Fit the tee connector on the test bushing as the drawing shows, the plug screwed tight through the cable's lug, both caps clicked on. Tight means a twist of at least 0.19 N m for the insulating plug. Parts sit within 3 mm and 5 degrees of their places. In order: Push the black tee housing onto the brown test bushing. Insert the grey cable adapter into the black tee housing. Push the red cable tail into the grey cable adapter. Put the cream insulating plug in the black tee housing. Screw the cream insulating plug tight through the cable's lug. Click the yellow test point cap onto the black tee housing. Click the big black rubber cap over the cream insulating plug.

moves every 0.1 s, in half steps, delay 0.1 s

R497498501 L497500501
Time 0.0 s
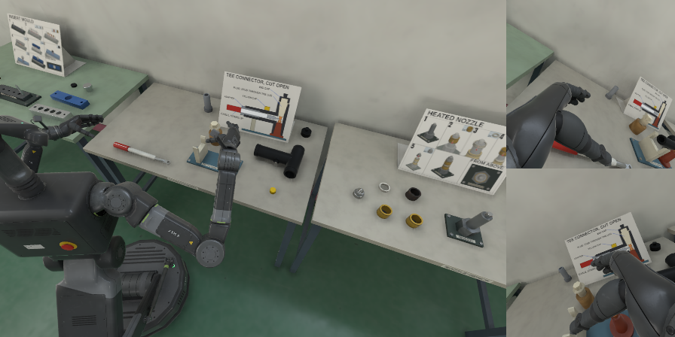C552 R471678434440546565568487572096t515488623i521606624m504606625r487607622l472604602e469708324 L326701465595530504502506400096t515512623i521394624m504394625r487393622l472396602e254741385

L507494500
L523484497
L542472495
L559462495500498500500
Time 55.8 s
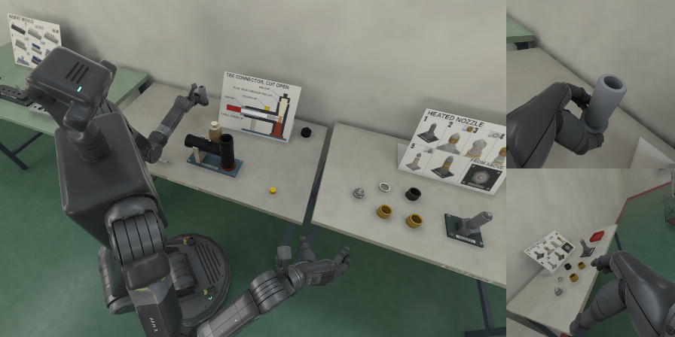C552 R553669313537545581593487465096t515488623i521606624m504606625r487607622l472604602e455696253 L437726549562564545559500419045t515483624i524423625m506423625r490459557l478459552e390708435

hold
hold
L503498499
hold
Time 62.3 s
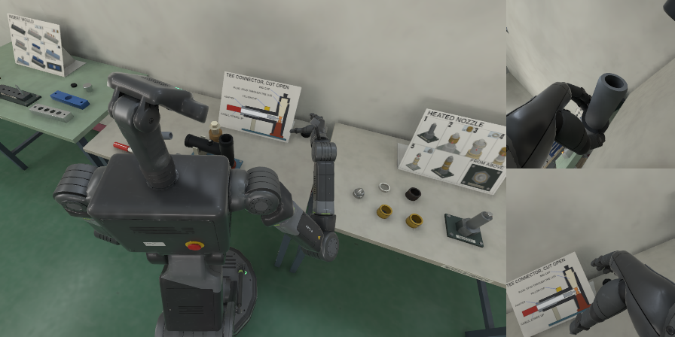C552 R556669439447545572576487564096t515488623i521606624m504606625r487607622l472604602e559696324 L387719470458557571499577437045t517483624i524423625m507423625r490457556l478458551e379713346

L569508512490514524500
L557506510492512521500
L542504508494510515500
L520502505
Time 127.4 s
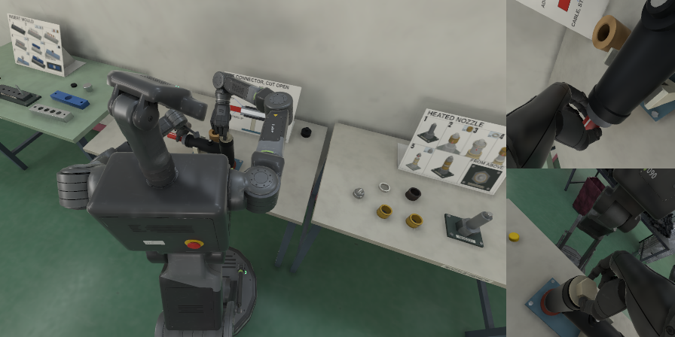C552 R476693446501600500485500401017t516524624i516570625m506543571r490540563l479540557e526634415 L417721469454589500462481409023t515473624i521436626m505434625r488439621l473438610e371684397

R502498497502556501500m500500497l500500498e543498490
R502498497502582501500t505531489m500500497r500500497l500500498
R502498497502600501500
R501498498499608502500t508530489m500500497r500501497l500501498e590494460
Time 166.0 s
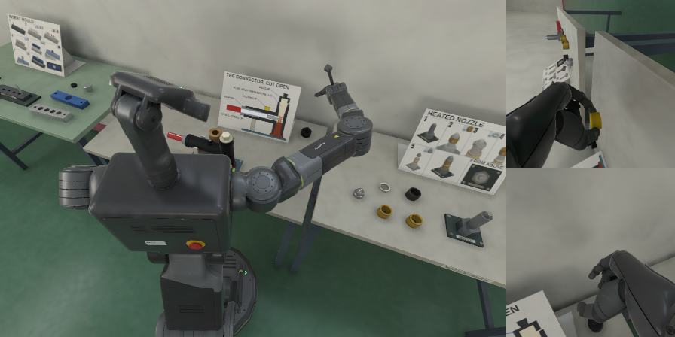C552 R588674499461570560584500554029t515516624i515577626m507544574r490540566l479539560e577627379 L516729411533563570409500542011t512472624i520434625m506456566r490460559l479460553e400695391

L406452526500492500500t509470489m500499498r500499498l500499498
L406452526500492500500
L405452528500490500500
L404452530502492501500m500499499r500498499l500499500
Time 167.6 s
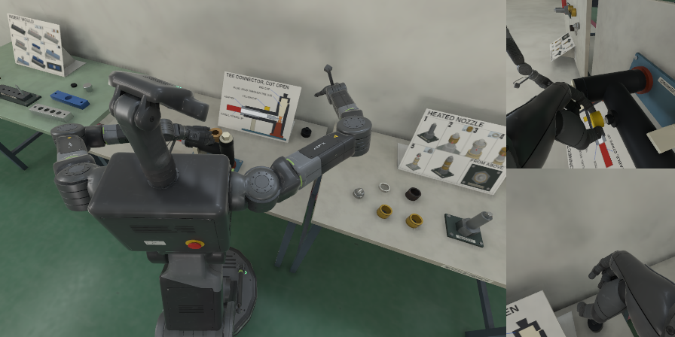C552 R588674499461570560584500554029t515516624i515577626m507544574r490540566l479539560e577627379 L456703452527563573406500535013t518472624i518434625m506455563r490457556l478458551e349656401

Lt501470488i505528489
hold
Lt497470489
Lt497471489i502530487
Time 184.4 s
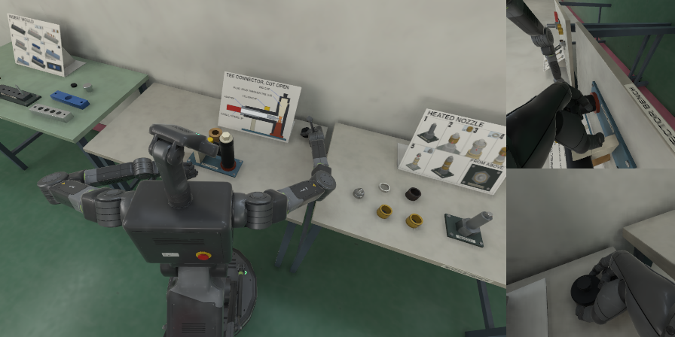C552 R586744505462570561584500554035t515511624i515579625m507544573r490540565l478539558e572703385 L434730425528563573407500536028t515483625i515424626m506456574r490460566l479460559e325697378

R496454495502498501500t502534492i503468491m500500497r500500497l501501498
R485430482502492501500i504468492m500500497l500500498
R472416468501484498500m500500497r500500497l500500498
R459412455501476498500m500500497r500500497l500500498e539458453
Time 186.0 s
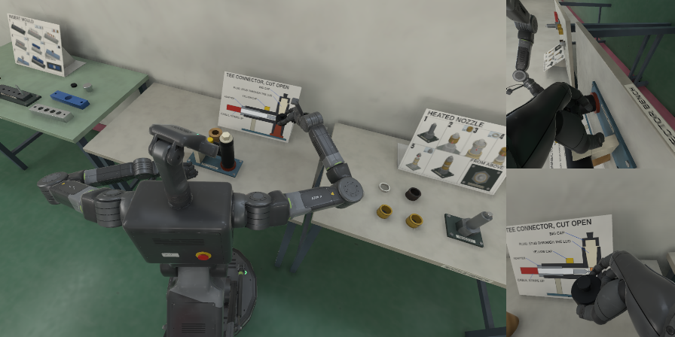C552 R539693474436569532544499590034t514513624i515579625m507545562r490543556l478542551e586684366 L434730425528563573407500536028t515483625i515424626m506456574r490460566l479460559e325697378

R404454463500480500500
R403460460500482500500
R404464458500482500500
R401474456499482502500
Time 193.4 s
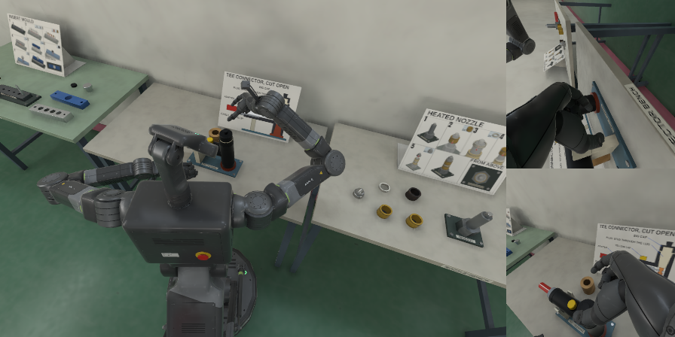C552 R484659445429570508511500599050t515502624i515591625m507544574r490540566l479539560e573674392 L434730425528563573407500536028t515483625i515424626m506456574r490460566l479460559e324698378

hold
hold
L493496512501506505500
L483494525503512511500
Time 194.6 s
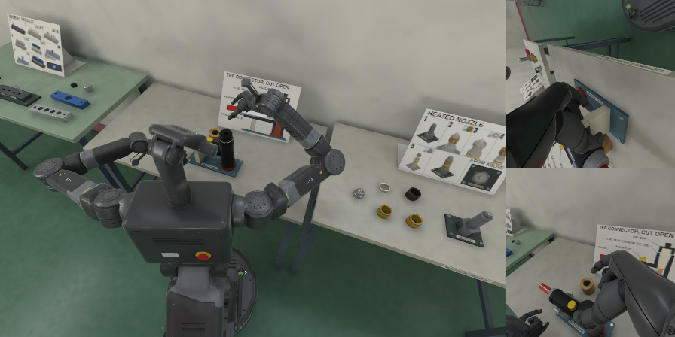C552 R485658445429570508511500599050t515502624i515591625m507544574r490540566l479539560e573674392 L422725443531564571427468561028t515483625i515424626m506456574r490460566l479460559e325687385

L481482512513524526500
L482482508513522526500
L485482505515522525500
L485484505515522525500
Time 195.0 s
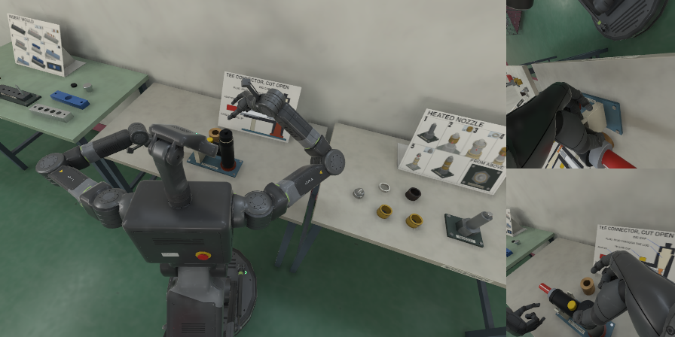C552 R485658445429570508511500599050t515502624i515591625m507544574r490540566l479539560e573674392 L418722446531563571447449568028t515483625i515424626m506456574r490460566l479460559e327684389

L484484507515520525500
L483484509515520525500
L482486511514520527500
L482486515516520528500
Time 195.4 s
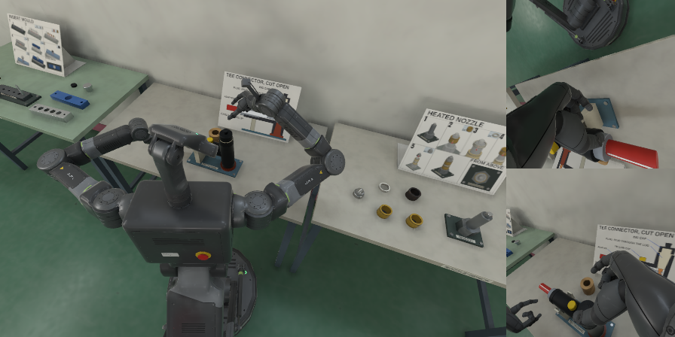C552 R485658445429570508511500599050t515502624i515591625m507544574r490540566l479539560e573674392 L414719448531560574468434568028t515483625i515424626m506456574r490460566l479460559e329681392

L480486518517520526500
L480488518517520526500
L479488520517520526500
L480488523517518526500
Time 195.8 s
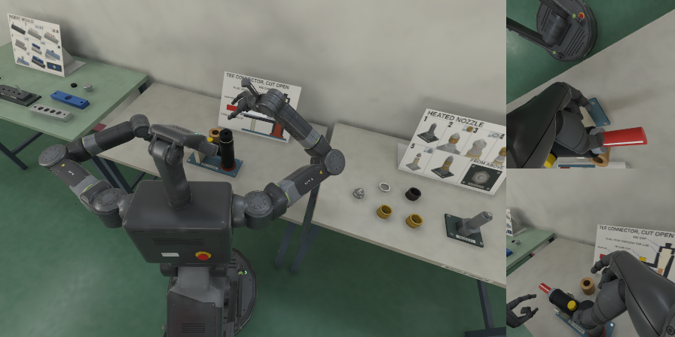C552 R485658445429570508511500599050t515502624i515591625m507544574r490540566l479539560e573674392 L410716453531557576493422562028t515483625i515424626m506456574r490460566l479460559e331679394

L481490521516516523500e507484508
L483490520514516520500
L485492517511512518500
L489494512508508514500
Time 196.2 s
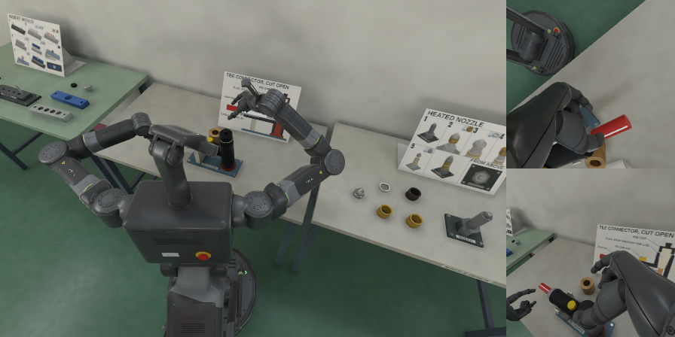C552 R485658445429570508511500599050t515502624i515591625m507544574r490540566l479539560e573674392 L406714458532553578513416552028t515483625i515424626m506456574r490460566l479460559e331676396

L494496506
L497496501502502501500
hold
hold
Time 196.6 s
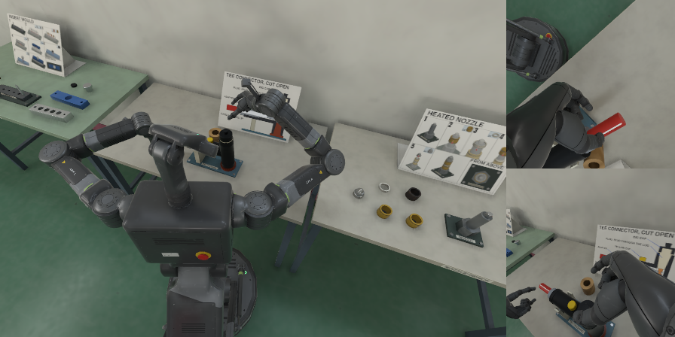C552 R485658445429570508511500599050t515502624i515591625m507544574r490540566l479539560e573674392 L405714459532553579519415549028t515483625i515424626m506456574r490460566l479460559e332675396

hold
hold
L501500498
hold
hold
L501498498
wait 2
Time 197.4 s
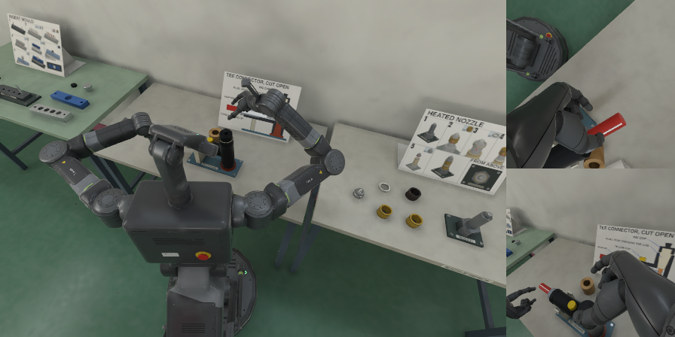C552 R485658445429570508511500599050t515502624i515591625m507544574r490540566l479539560e573674392 L405714459532553579518415549028t515483625i515424626m506456574r490460566l479460559e332675396

L504504509502500501500
L509512521
L512518530
L516520532
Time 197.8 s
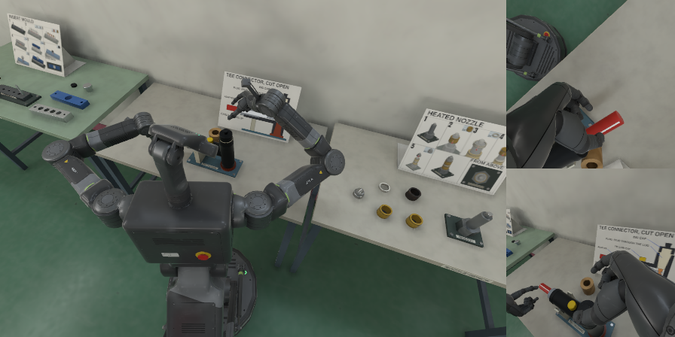C552 R485658445429570508511500599050t515502624i515591625m507544574r490540566l479539560e573674392 L407716462532552579519415549028t515483625i515424626m506456574r490460566l479460559e333676398

L512518530
L511516525
L510512519
L507510516
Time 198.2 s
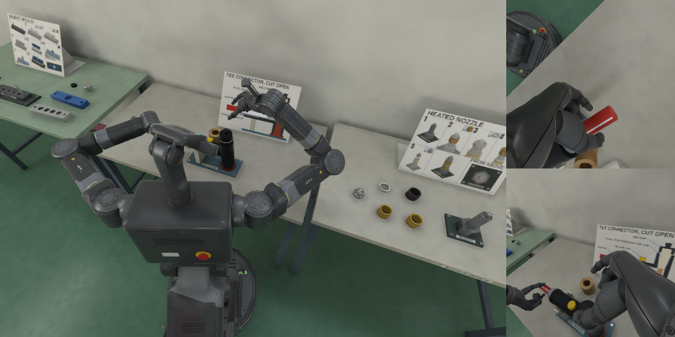C552 R485658445429570508511500599050t515502624i515591625m507544574r490540566l479539560e573674392 L409720469532552579519415549028t515483625i515424626m506456574r490460566l479460559e337678402

L502504508
hold
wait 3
Lt500495500i500506500
hold
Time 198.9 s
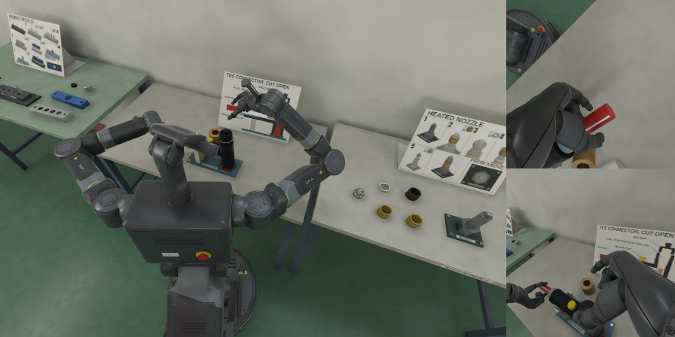C552 R485658445429570508511500599050t515502624i515591625m507544574r490540566l479539560e573674392 L410721471532552579519415549028t515483625i515424626m506456574r490460566l479460559e339679404

Lt500495500i500506500
Lt500495500i500506500
Lt500495500i500506500
Lt500495500i500506500
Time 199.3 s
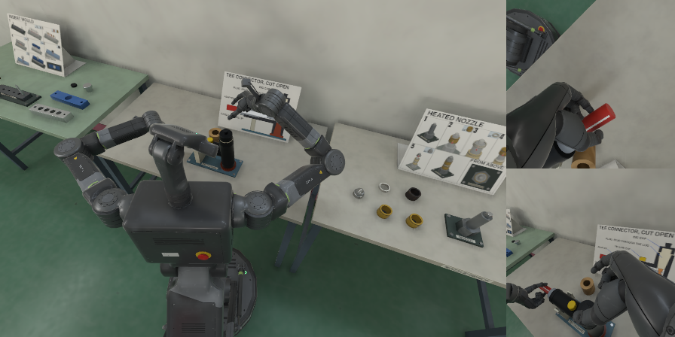C552 R485658445429570508511500599050t515502624i515591625m507544574r490540566l479539560e573674392 L410721471532552579519415549019t515477625i515431626m506456574r490460566l479460559e339679404

Lt500495500i500501500
Lt500494499i501508498
Lt501483495i503519494m500500498r500499498l500500498
Lt502473490i504529489m500500497r500500497
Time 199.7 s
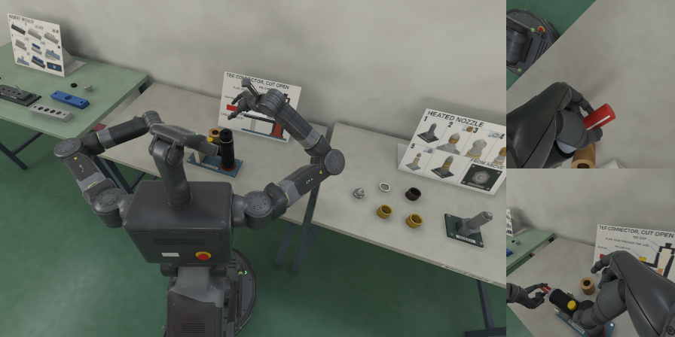C552 R485658445429570508511500599050t515502624i515591625m507544574r490540566l479539560e573674392 L410721471532552579519415549014t515474625i515433626m506456574r490460566l479460559e339679404

L501498498499500502500t503471489i505530488m500500497l501500497
L501498498496500502500t503470489i506531487m500500497r500500497
L502496497492500502500m500500497r500500497l501499498
L502496497489500503500m500500497l500500498
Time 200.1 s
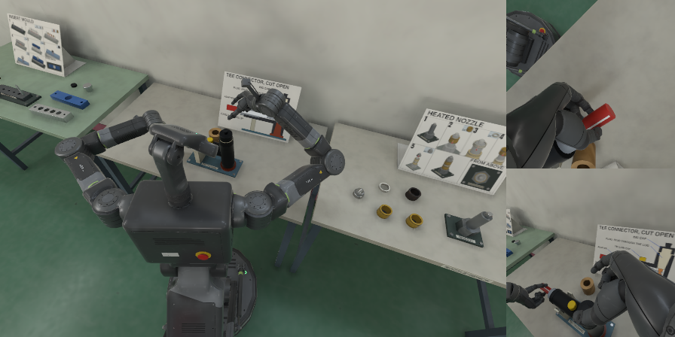C552 R485658445429570508511500599050t515502624i515591625m507544574r490540566l479539560e573674392 L410722471531554578520416551012t515473624i515435625m507456570r491460562l479460556e339679404

L502496497489500503500m500500497r500500497l500500498
L502496497491500504500
L502496497491500504500m500500497r500499497l500499498
hold
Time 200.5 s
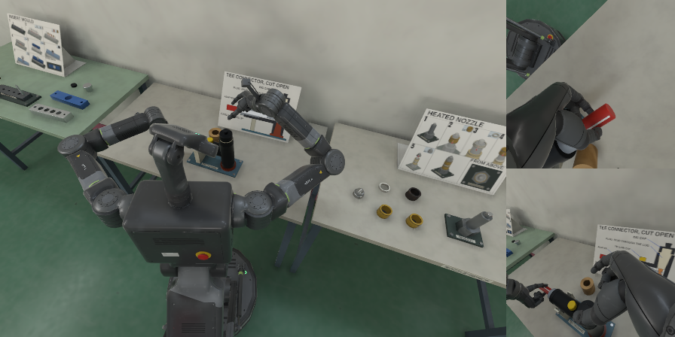C552 R485658445429570508511500599050t515502624i515591625m507544574r490540566l479539560e573674392 L410721470530561574522421557012t515473625i515435625m507456567r491460559l479460554e341678406

L501498498497500501500m500500497l500499498
Lm500499498r499499499l500499498
hold
hold
Lt501484495i503516495
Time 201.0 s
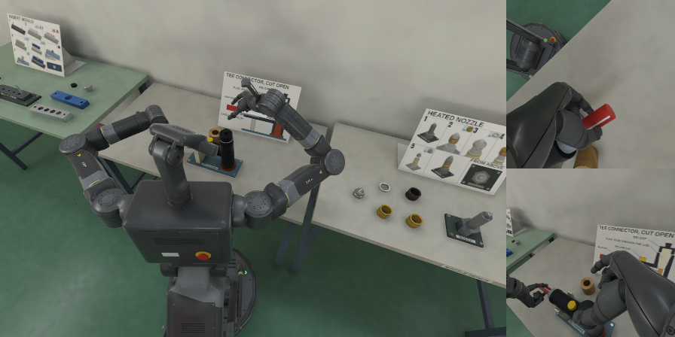C552 R485658445429570508511500599050t515502624i515591625m507544574r490540566l479539560e573674392 L410722470529563572522422559014t516474625i515434626m507455563r490458557l478458551e342677407

Lt500499500i500501500m500501500r501500500l500500501
Lt500501500i500499500
Lt500501500i500498500
Lt500501500i500498500
Lt500502500i500498500
Lt500507500i500493500m500500504r499501502l501502502
Li500493500m500500506r499501506l500501503
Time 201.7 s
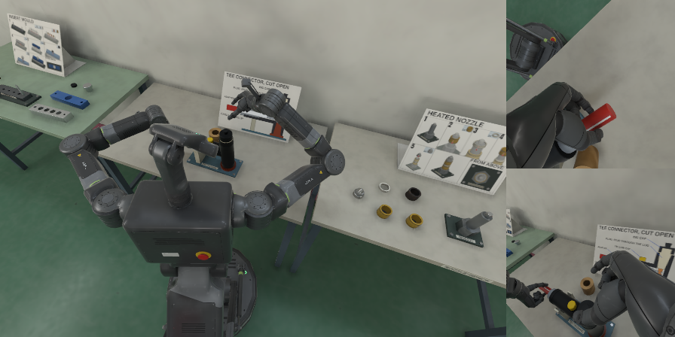C552 R485658445429570508511500599050t515502624i515591625m507544574r490540566l479539560e573674392 L411722470529563572522422559018t516477625i515431626m507456563r491458557l478458552e343677407

Lt499505500m500500508l501503504
R499498497 Lt499501500m499500506l500501505
Lm499500505r500500502
Lr500500502
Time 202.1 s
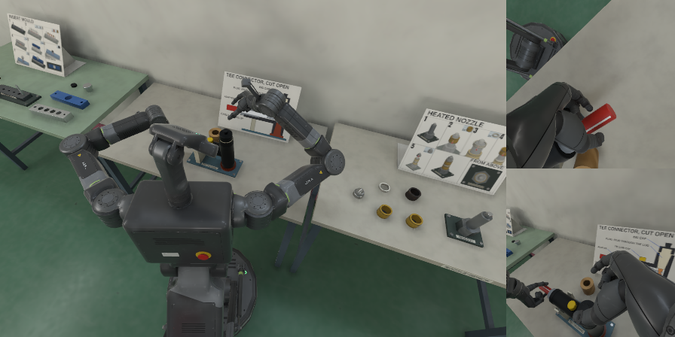C552 R485658445429570508511500599050t515502624i515591625m507544574r490540566l479539560e573674392 L411722470529563572522422559027t515482625i515425626m506456572r490460563l479461557e343677407

Lr500500502l501500502
Lr500500502
hold
hold
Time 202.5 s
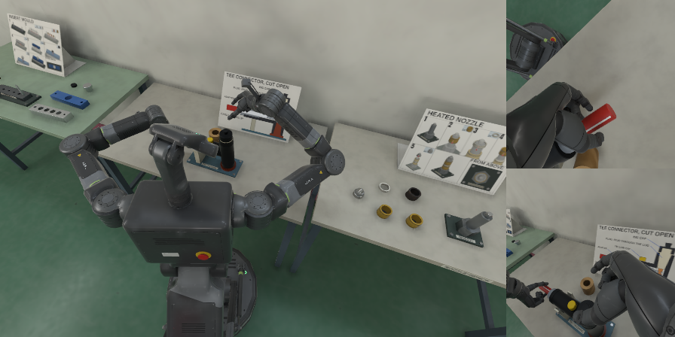C552 R485658445429570508511500599050t515502624i515591625m507544574r490540566l479539560e573674392 L411722470529563572522422559026t515482625i515424626m506457574r490460565l479461560e343677407

hold
hold
hold
hold
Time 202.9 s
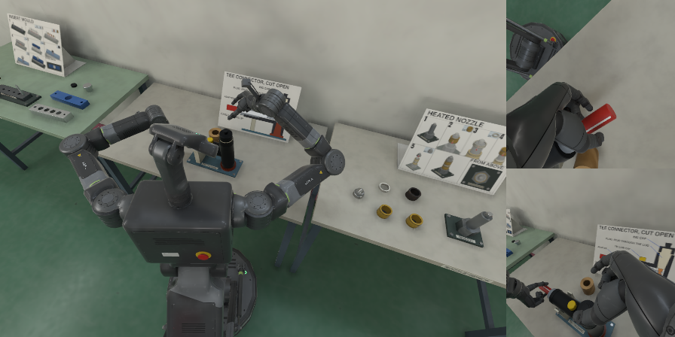C552 R485658445429570508511500599050t515502624i515591625m507544574r490540566l479539560e573674392 L411722470529563572522422559026t515482625i515424626m506457574r490460566l479461560e342677407

hold
hold
hold
hold
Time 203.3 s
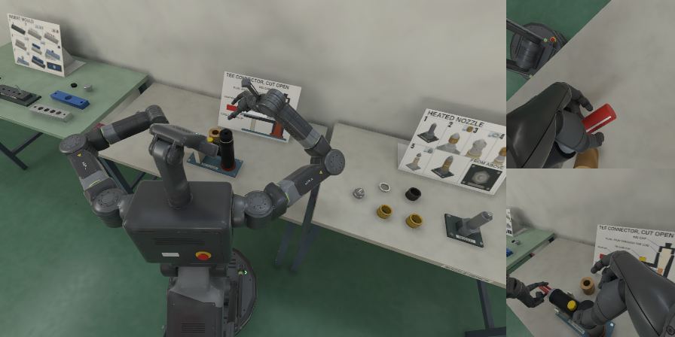C552 R485658445429570508511500599050t515502624i515591625m507544574r490540566l479539560e573674392 L411722470529563572522422559026t515482625i515424626m506457574r490460566l479461560e342677407

hold
L499496497
L495488488
L491478476
L484466460
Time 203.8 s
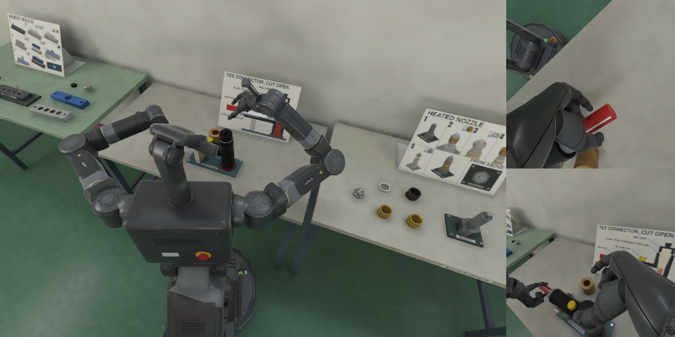C552 R485658445429570508511500599050t515502624i515591625m507544574r490540566l479539560e573674392 L410721469529563572522422559026t515482625i515424626m506457574r490460566l479461560e342677407

L475458451500498500500
L455454453500496500500e461476459
L437456457500494500500
L432462463500494500500
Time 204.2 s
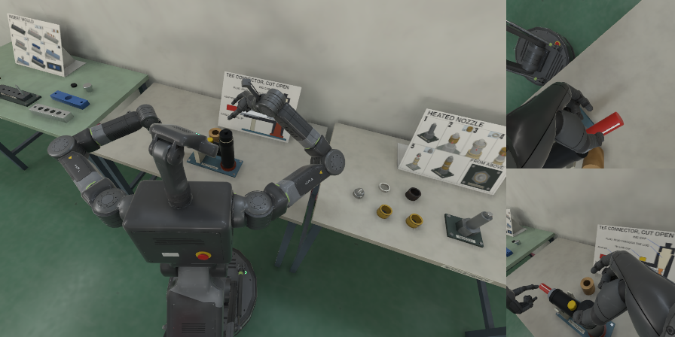C552 R485658445429570508511500599050t515502624i515591625m507544574r490540566l479539560e573674392 L405713461528562573522422559026t515482625i515424626m506457574r490460566l479461560e336673401

L436468470500494500500
L450474478
L468482484499496502500
L484490491
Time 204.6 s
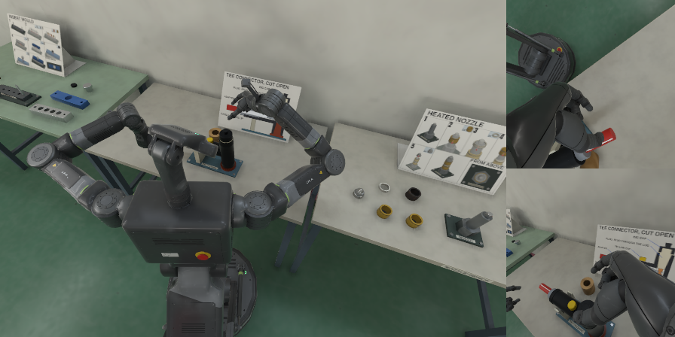C552 R485658445429570508511500599050t515502624i515591625m507544574r490540566l479539560e573674392 L391706454526562574519422559026t515482625i515424626m506457574r490460566l479461560e327671390

L495496497
hold
hold
hold
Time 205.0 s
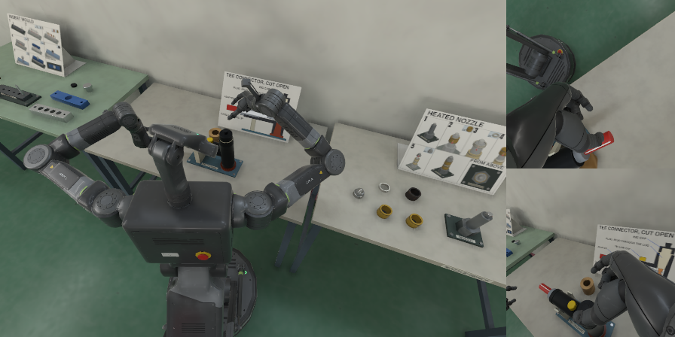C552 R485658445429570508511500599050t515502624i515591625m507544574r490540566l479539560e573674392 L389705453524563574519422560026t515482625i515424626m506457574r490460566l479461560e326671388

hold
hold
hold
hold
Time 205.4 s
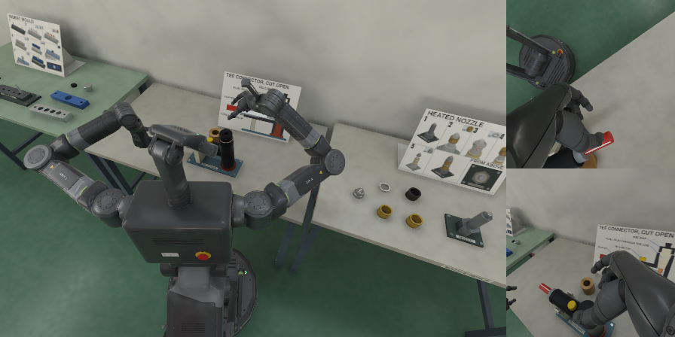C552 R485658445429570508511500599050t515502624i515591625m507544574r490540566l479539560e573674392 L389705453524563574519422560026t515482625i515424626m506457574r490460566l479461560e326671388

hold
hold
hold
hold
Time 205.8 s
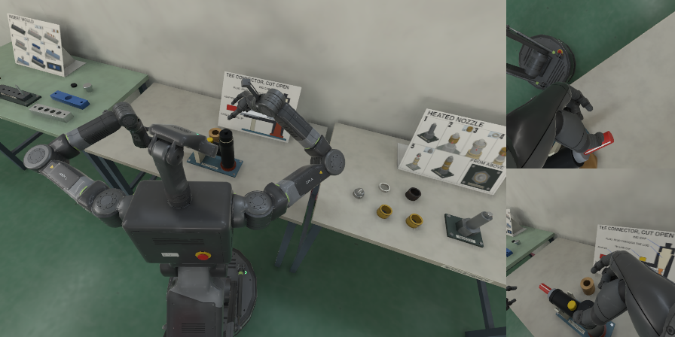C552 R485658445429570508511500599050t515502624i515591625m507544574r490540566l479539560e573674392 L389705453524563574519422560026t515482625i515424626m506457574r490460566l479461560e326671388

done
